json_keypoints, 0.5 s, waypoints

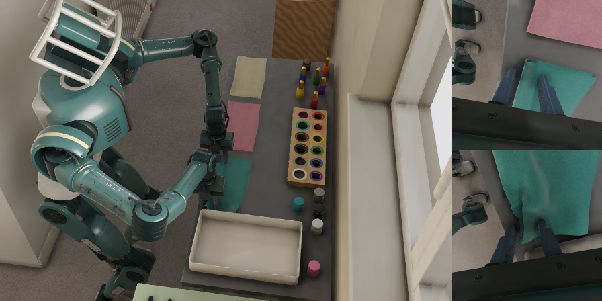R 418 -89 20, 5 0 -100, 100 0 5, 34. L 418 104 16, 5 1 -100, 100 0 5, 34. Base. Camera 632 -1071 1399, -11 66 -75, 99 16 0
{"right": {"points": [411.8, -89.7, 139.5, 391.0, -89.3, 18.2, 445.4, -89.5, 21.1]}, "left": {"points": [411.3, 102.9, 136.2, 445.0, 104.1, 17.9, 390.6, 103.9, 14.9]}, "base": [0.0, 0.0, 0.000]}

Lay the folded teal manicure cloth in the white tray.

{"right": {"points": [412.0, -89.8, 135.4, 391.2, -89.4, 14.2, 445.6, -89.6, 17.1]}, "left": {"points": [411.3, 102.9, 132.7, 445.0, 104.1, 14.4, 390.6, 103.9, 11.4]}, "base": [0.0, -0.4, 0.000]}
